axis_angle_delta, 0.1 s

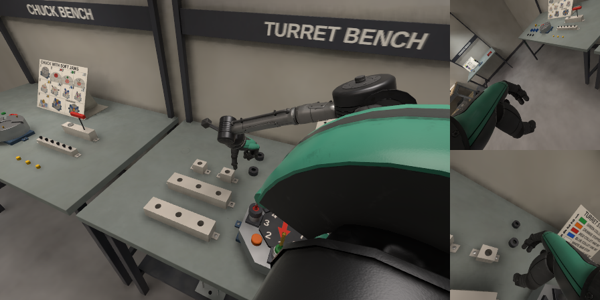R 390 -579 147, 1 0 -100, -2 -100 0, 56, tips 15 12 124, 24 82 125, 7 82 125, -10 40 66, -21 39 60. L 457 407 447, -1 0 -100, -100 -1 1, 43, tips 15 -17 125, 24 -76 125, 6 -76 125, -10 -41 66, -22 -39 59. Base. Head -51 38. Camera 59 -66 678, 49 -61 -62, -78 -63 1

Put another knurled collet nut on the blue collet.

right position: -0.2 -0.1 0.0; rotation: 0.29 -0.96 0.03 0.2; thumb: 0.0 0.0 0.0; index: 0.1 0.0 0.0; middle: 0.0 0.0 0.0; ring: 0.0 0.0 0.0; little: 0.0 0.0 0.0
left position: -0.3 -0.1 0.1; rotation: 0.28 -0.96 0.01 0.2; thumb: 0.0 0.0 0.0; middle: 0.0 0.0 0.0; ring: 0.0 0.0 0.0; little: 0.1 0.0 0.0
base: 1.5 0.4 0.0
